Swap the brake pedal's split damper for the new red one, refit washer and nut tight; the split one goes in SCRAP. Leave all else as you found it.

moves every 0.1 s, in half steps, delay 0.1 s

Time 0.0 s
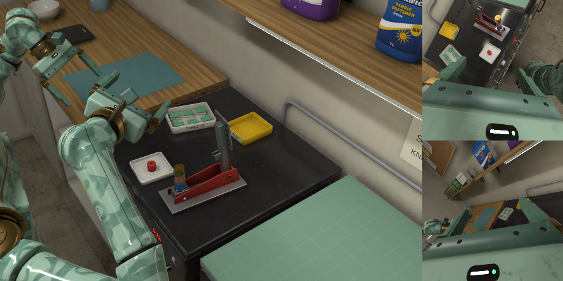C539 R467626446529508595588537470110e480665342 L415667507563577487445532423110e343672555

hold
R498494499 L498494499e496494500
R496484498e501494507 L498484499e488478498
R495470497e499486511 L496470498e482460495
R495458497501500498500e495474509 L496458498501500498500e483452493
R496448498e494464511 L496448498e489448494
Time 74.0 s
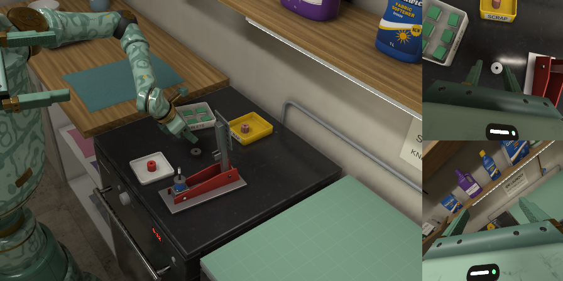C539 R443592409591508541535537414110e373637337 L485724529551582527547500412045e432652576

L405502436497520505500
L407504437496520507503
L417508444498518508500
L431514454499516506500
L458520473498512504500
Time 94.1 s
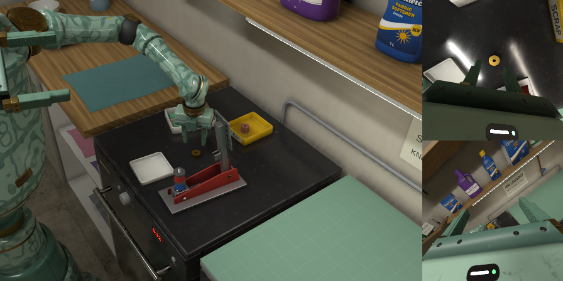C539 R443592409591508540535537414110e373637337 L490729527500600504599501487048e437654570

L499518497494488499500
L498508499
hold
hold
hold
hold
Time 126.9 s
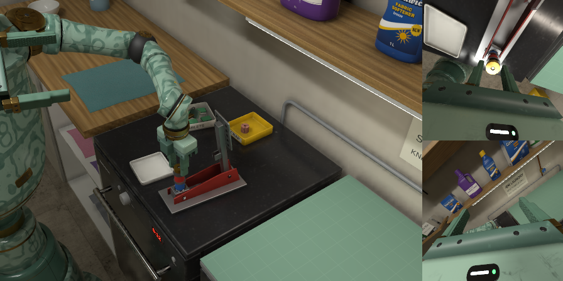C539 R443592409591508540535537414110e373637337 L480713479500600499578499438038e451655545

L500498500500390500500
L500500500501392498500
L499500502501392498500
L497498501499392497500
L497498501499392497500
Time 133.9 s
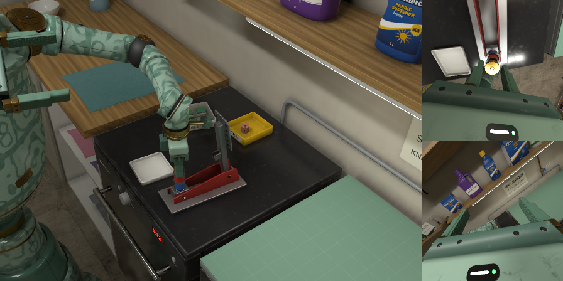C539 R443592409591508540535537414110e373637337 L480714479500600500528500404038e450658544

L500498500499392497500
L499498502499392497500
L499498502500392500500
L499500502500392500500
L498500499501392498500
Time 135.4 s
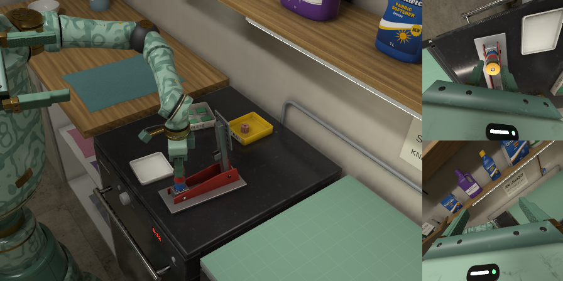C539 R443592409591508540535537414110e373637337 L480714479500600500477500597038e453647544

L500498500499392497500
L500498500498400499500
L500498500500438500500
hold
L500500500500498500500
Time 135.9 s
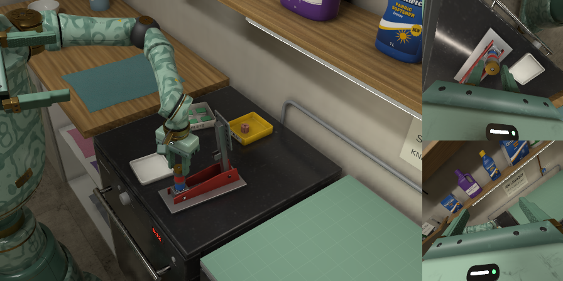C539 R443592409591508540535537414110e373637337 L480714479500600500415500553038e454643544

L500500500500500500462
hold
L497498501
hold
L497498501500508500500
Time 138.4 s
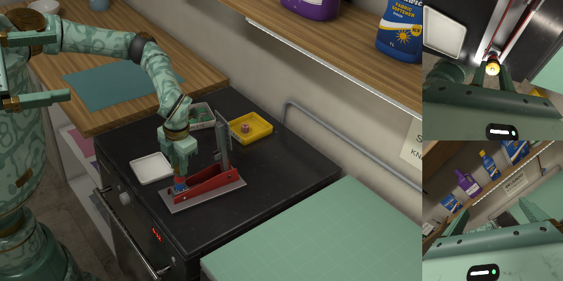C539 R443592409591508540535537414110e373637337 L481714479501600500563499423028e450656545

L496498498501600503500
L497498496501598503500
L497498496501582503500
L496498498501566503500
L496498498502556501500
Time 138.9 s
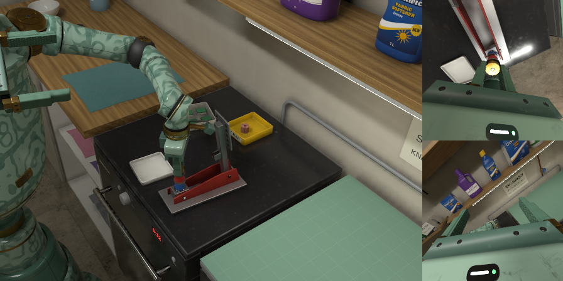C539 R443592409591508540535537414110e373637337 L481714479500600499483499401028e449659545

L496498498502554501500
L496498498502556501500
L497498496501558503500
L497498496499558502500
L497498496500554500500
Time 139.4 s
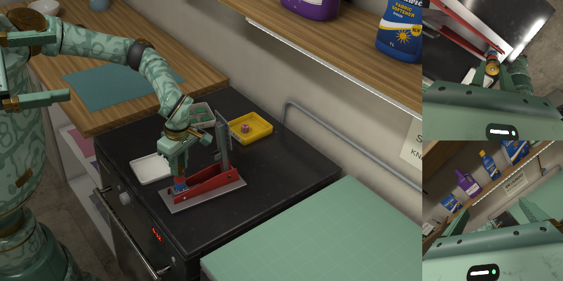C539 R443592409591508540535537414110e373637337 L481714479500600500437500422029e449661544

L496498498500536500500
hold
hold
L496498498500502500519
hold
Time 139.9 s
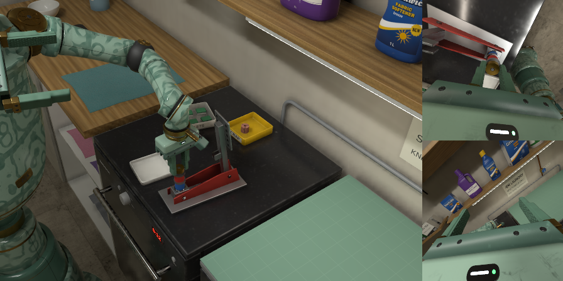C539 R443592409591508540535537414110e373637337 L481714479500600500423500436030e449662544

hold
hold
hold
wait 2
L500486500
L500474500500498500503
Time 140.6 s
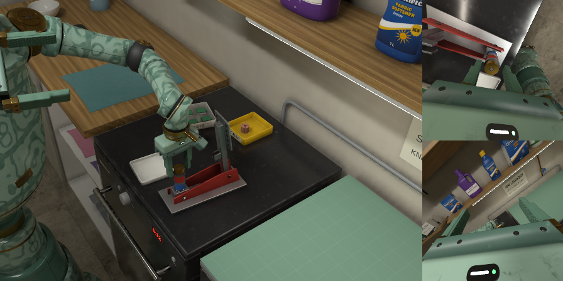C539 R443592409591508540535537414110e373637337 L480714479500600500422500437048e449662544

L500472500500494500500
L499476502500488500507
L499468502500478500500
L497458501500470500507
L491458504500466500500
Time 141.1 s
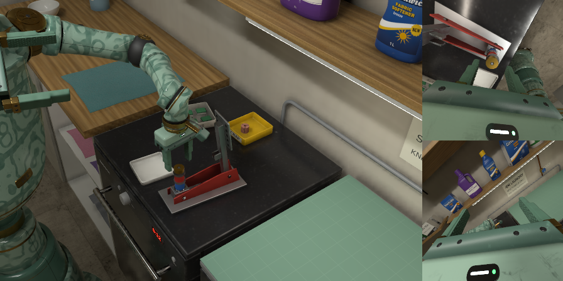C539 R443592409591508540535537414110e373637337 L480706479500600499429500430058e450657545

L485460508500464500507
L476464510500464500500
L470470514500464500506
L467474514500466500500
L470478514500470500500
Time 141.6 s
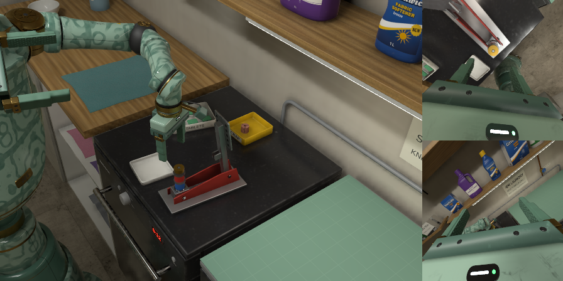C539 R443592409591508541535537414110e373637337 L475696481500600499456499410078e451649549

L477484508502480501500
L486490506502488501500
L492494502500494500500
L497498501499498502503
hold
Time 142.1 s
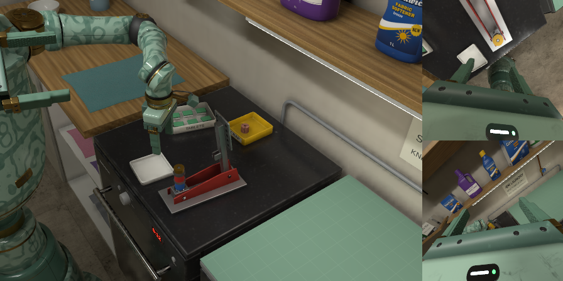C539 R443592409591508540535537414110e373637337 L470693483500600500473500404078e450645552

hold
hold
hold
hold
hold
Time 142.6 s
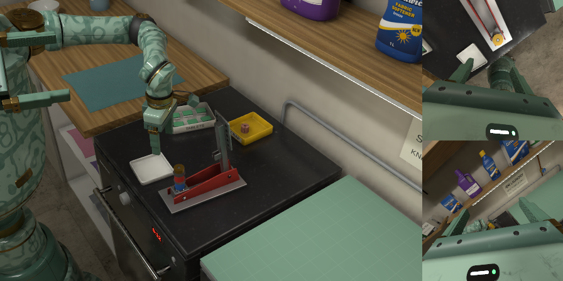C539 R443592409591508540535537414110e373637337 L470693483500600500473499404081e450645552

hold
hold
hold
hold
hold
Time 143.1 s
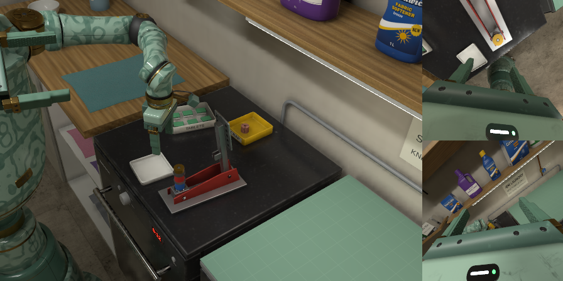C539 R443592409591508540535537414110e373637337 L470693483500600500473499404081e450645552

done
